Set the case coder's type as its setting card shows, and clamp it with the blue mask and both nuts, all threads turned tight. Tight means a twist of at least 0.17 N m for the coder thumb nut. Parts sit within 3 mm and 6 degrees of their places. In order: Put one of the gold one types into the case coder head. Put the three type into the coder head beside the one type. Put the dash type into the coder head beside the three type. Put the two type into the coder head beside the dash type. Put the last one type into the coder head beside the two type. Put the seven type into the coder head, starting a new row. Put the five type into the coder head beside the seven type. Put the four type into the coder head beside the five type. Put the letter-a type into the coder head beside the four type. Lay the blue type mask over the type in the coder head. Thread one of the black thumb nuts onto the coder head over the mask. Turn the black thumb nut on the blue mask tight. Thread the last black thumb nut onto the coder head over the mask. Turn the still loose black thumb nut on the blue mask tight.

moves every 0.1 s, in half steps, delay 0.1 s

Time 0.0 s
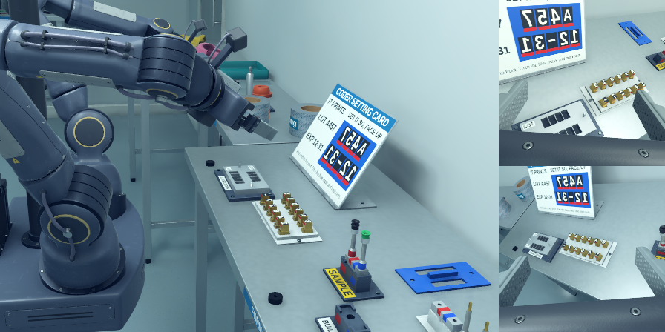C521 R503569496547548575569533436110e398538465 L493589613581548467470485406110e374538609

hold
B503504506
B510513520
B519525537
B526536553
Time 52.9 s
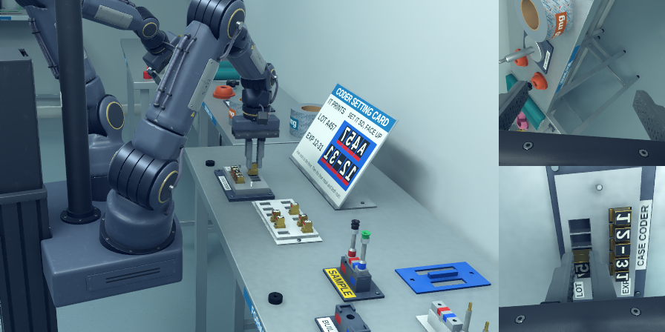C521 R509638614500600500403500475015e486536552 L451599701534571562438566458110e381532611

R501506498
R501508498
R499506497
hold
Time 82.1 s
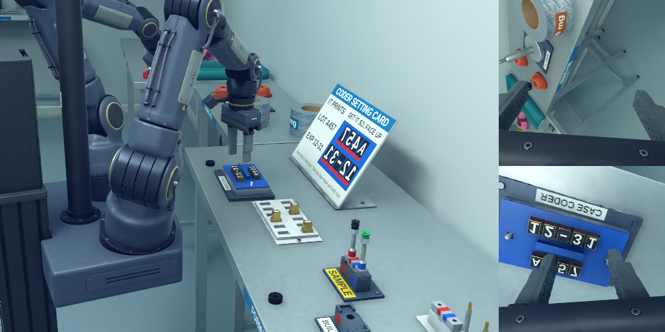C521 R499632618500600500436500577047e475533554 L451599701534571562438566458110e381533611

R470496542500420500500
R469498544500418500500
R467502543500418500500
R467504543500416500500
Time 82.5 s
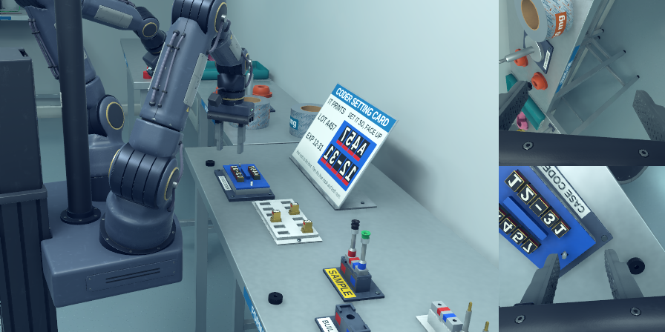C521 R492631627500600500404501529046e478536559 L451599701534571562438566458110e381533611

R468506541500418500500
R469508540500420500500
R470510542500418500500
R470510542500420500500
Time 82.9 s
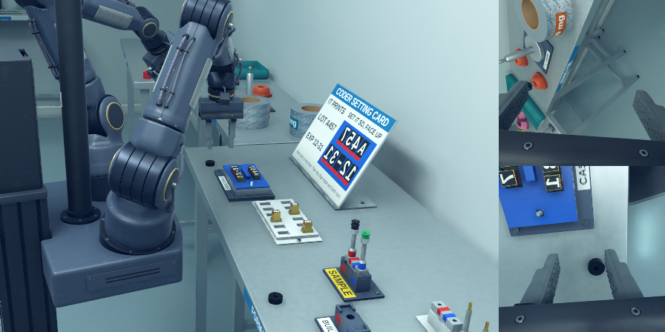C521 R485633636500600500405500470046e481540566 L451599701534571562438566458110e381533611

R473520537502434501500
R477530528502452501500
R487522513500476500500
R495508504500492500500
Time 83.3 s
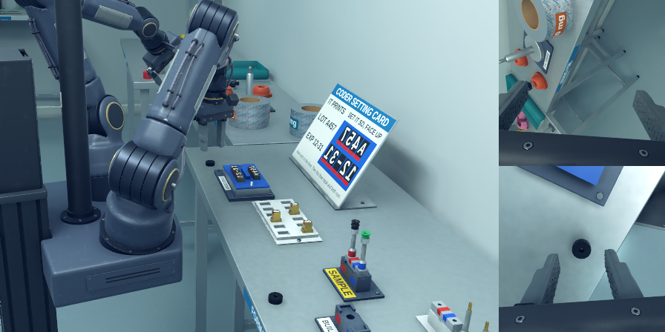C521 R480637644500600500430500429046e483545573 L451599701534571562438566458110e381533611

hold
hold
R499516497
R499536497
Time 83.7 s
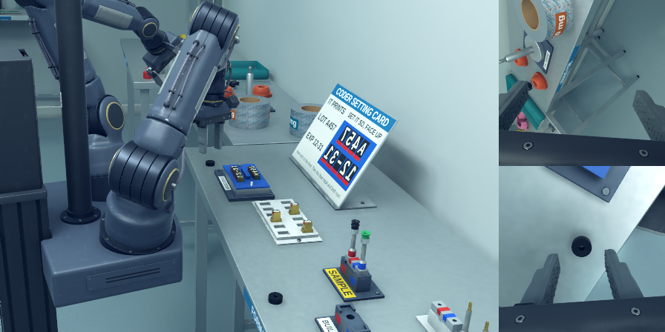C521 R479639645500600500432500426046e483546575 L451599701534571562438566458110e381533611

R499546497
R498540499
R498526499
hold
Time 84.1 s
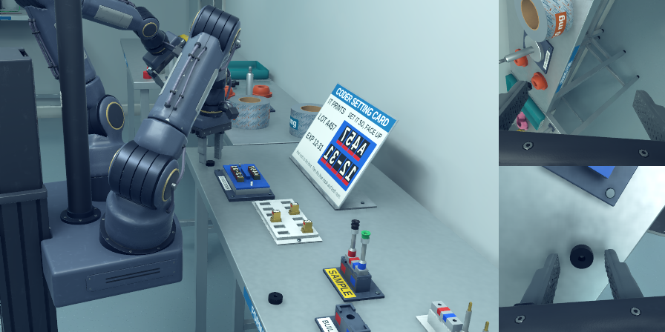C521 R479647645500600499432500427046e484549578 L451599701534571562438566458110e381533611

hold
hold
R499498497501500498467
hold
hold
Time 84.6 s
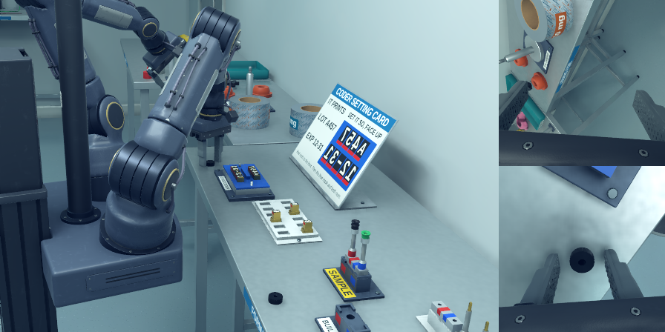C521 R479648645500600500432500427046e484549578 L451599701534571562438566458110e381533611

hold
hold
hold
hold
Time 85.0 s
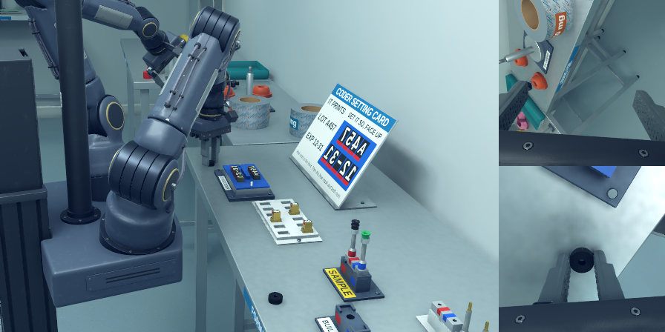C521 R479648645501600500432500427024e484549578 L451599701534571562438566458110e381533611

hold
R499490497
R499474497
R499454497502498501500
R502436497502492501500
R508438488500472500500e501482472
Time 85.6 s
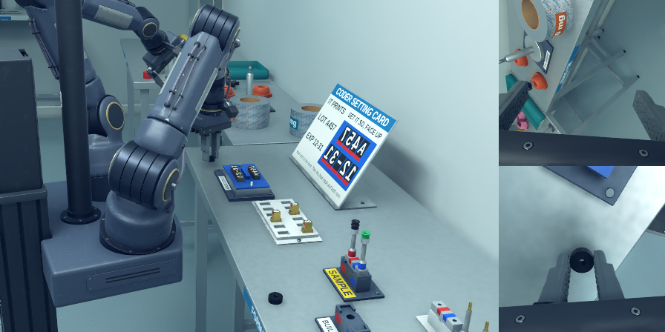C521 R479643645500600500432501426024e484547576 L451599701534571562438566458110e381533611

R515452481500446500500e513486470
R520472477500430500500
R524484475500422500500
R524490475498420499500
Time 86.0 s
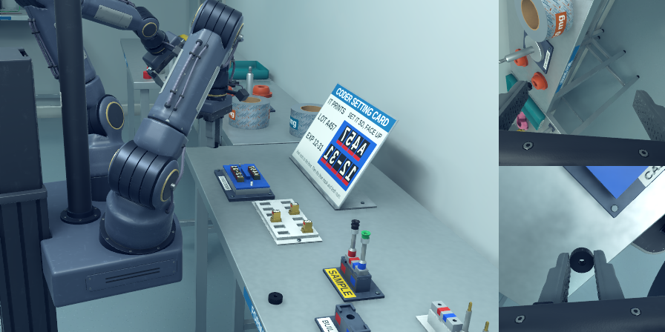C521 R482634643500600501454501411024e486544570 L451599701534571562438566458110e381532611

R522492474498422499500
R521494475500422500500
R524494475500420500500
R524496475500420500500
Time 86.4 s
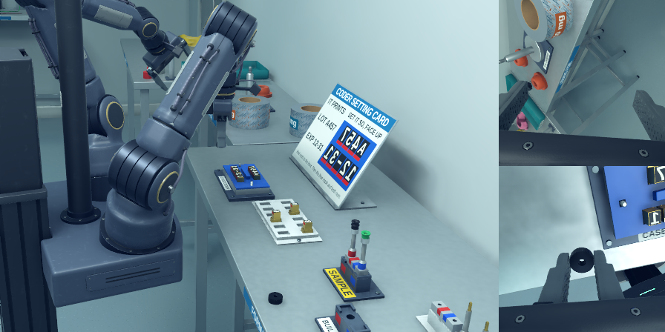C521 R487632638500600500517500401024e493545565 L451599701534571562438566458110e381532611

R524498475500420500500
R522500474500422500500
R521500475500422500500
R524500475500418500500
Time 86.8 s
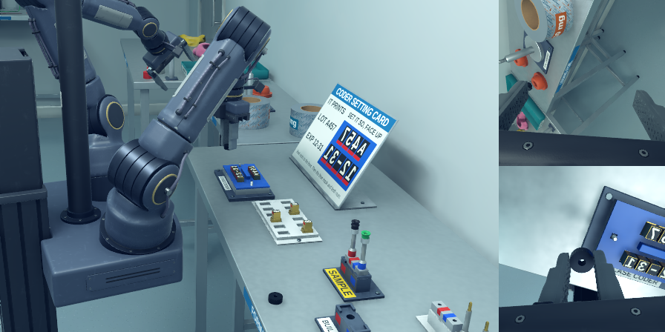C521 R492632634500600500562500422024e500547559 L451599701534571562438566458110e381532611

R524504475500420500500
R522514474500430500500
R520528477500446500500
R514528483500464500500
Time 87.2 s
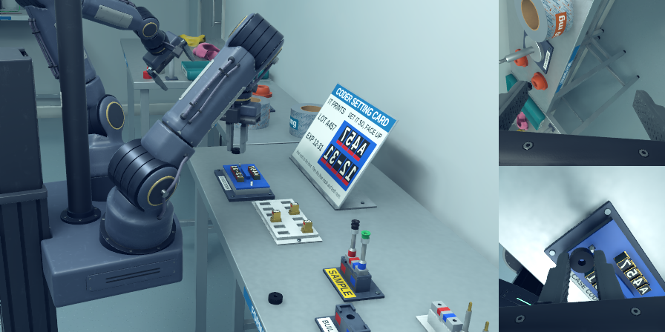C521 R498633628500600500596500473024e506550554 L451599701534571562438566458110e381532611

R505516492
hold
hold
hold
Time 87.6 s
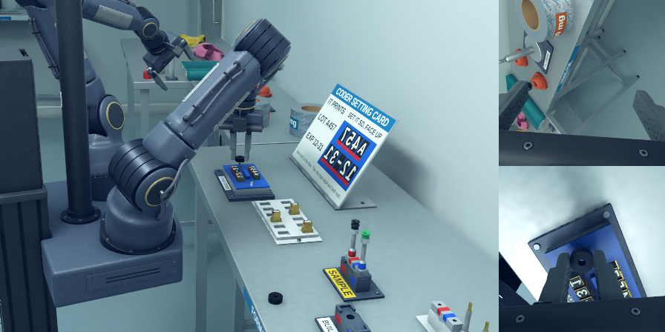C521 R500637626500600500599500489024e508551553 L451599701534571562438566458110e381532611

R498500499
R500504500
R500506500
R498506499
R497508498
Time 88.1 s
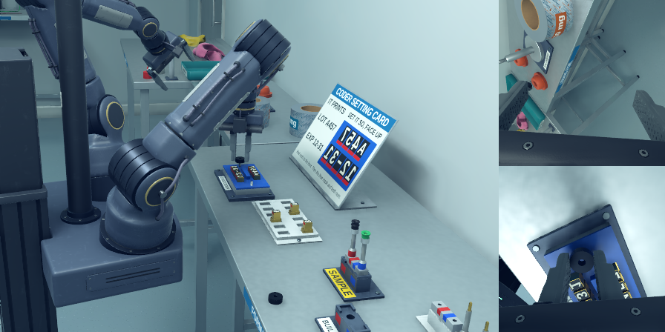C521 R500638626500600500599500489024e508552554 L451599701534571562438566458110e381532611

R498510499
R498510499
R499510497
hold
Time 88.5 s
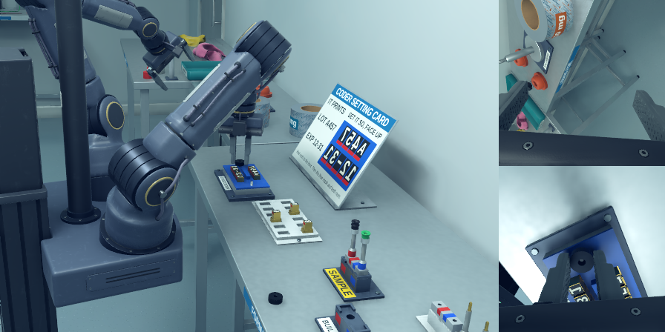C521 R500640626500600500599500489024e509552554 L451599701534571562438566458110e381532611

hold
hold
R499502497500548500500
R499500497500598500500
R498500499500622500500
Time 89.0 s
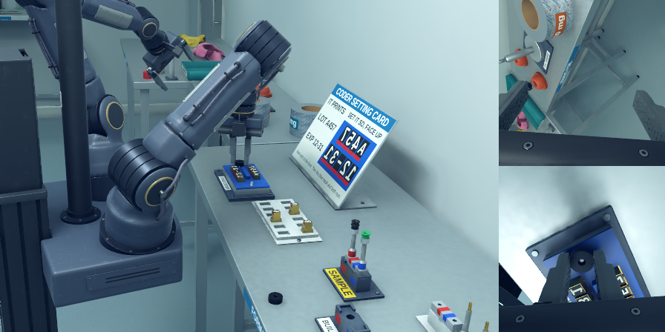C521 R500640626500600500597500477023e508552554 L451599701534571562438566458110e381532611

R498500499500624500500
R498500499500626500500
R498500499500624500500
R498500499500624500500
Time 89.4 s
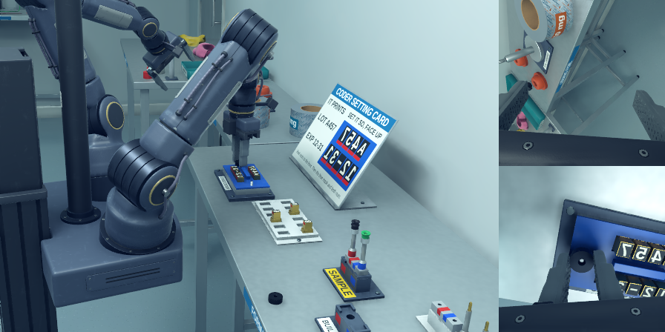C521 R500640627500600500553500415023e501547556 L451599701534571562438566458110e381532611

R498498499500626500500
R498498499500622500500
R498498499500624500500
R498498499500624500500
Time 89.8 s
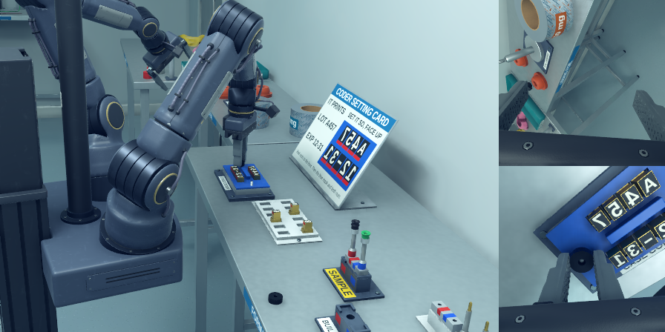C521 R500640627500600500456500410023e494543558 L451599701533571562438566458110e381532611

R498498499500626500500
R498498499500624500500
R499498497500624500500e458488516
R499498497500626500500
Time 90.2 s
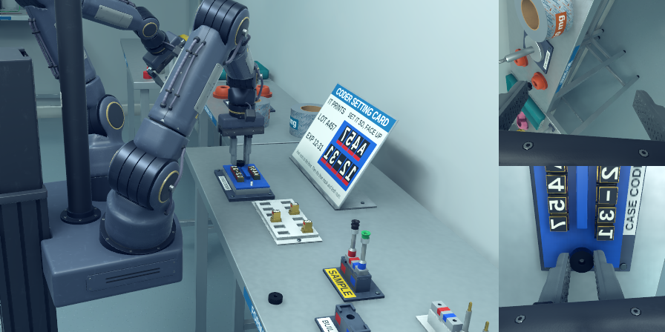C521 R500640627500600500406500466023e487540561 L451599701533571562438566458110e381532611

R499498497500624500500
R499498497500624500500
R499498497500622500500
R499498497500626500500
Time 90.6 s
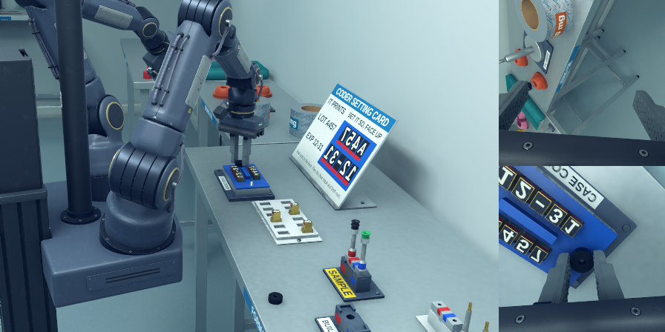C521 R500640627500600500422500562023e479539565 L451599701533571562438566458110e381532611

R499498497501624498500
R499498497501626498500
R499498497500622500500
R499498497500624500500
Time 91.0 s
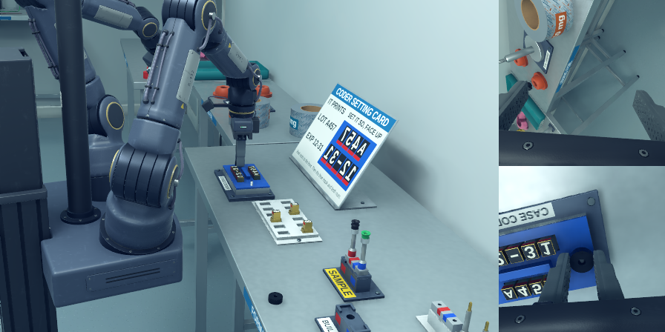C521 R500640627500600500501500600023e470538568 L451599701534571562438566458110e381532611

R499498497500624500500e450504525
R499498497500622500500
R499498497501626498500
R499498497501624498500
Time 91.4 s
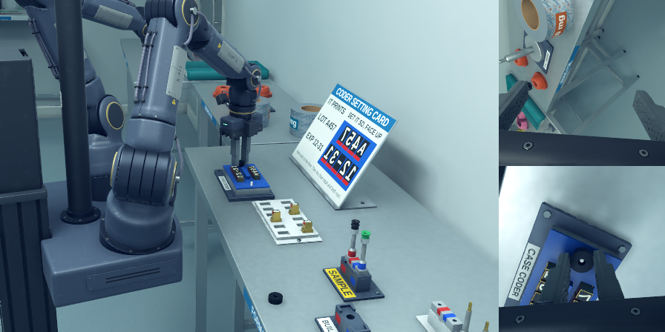C521 R500640627500600500571500571023e461539573 L451599701534571562438566458110e381532611

R499498497500626500500
R499498497500624500500
R499498497500616500500
R499498497500574500500
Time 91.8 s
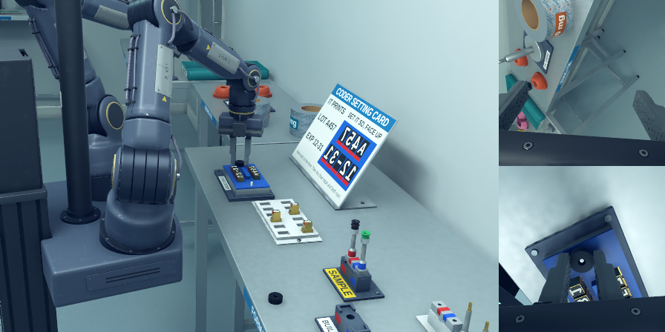C521 R500640626500600501597500477023e451542579 L451599701534571562438566458110e381532611

hold
R499498497500506500500
hold
hold
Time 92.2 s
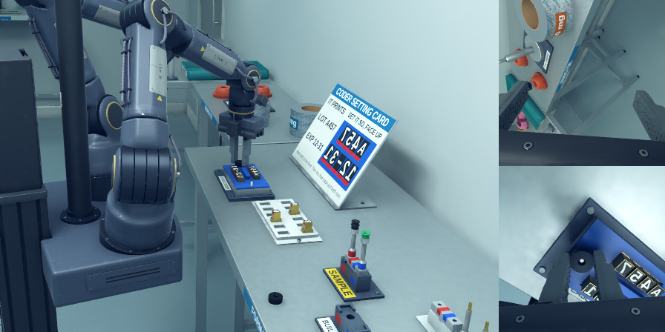C521 R500640627500600500585500447023e448544581 L451599701534571562438566458110e381532611

R499498497500500500510
hold
hold
hold
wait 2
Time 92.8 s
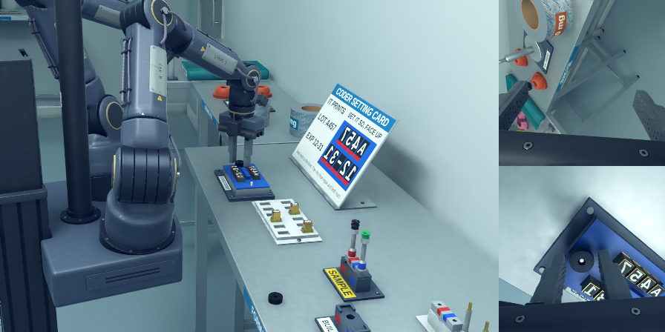C521 R500640626500600500584500446033e448544581 L451599701534571562438566458110e381532611

R499496497500496500500
R499486497500474500500
R498478499500448500500
R498484499500416500500
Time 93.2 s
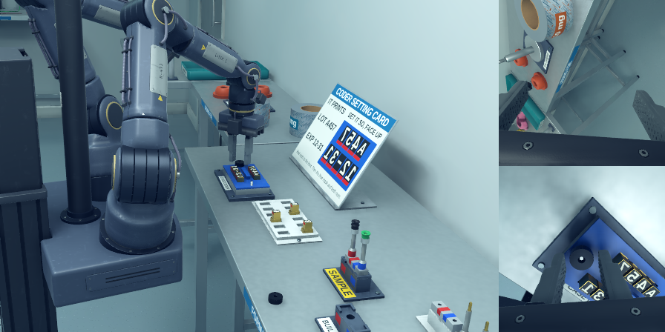C521 R500639626500600500588500453033e449543580 L451599701534571562438566458110e381532611

R501494498500390500500
R501498498500378500500
R499498497500376500500
R499498497500376500500
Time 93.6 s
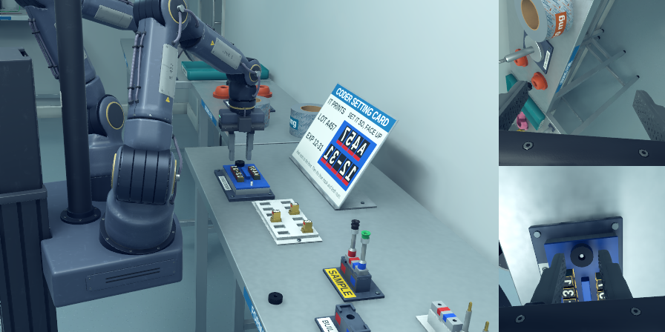C521 R500637627500600500595500532033e456539575 L451599701534571562438566458110e381532611

R499500497500374500500
R499500497500374500500
R499498497500376500500
R499498497500376500500
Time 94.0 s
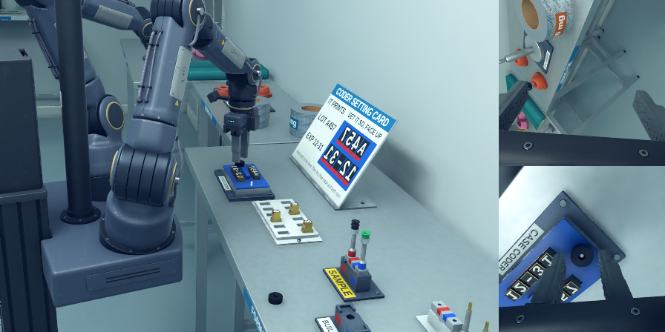C521 R500637627500600500543500590033e466537569 L451599701534571562438566458110e381532611

R498498499500376500500e535500483
R498500499500378500500
R499498497500378500500
R499498497500376500500
